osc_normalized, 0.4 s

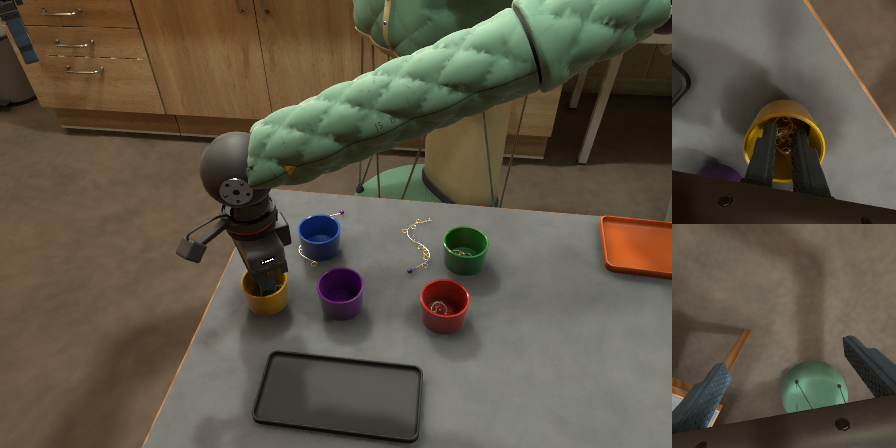R 886 50 254, 0 0 -100, 0 -100 0, 110. L 719 559 30, 0 0 -100, -8 -100 0, 16. Camera 861 1087 634, -33 -66 -68, -87 50 -7

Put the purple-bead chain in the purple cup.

[0.000, 0.001, 0.000, 0.000, 0.000, 0.000, -1.00, 0.001, 0.002, 0.064, 0.000, 0.000, 0.000, 0.72]
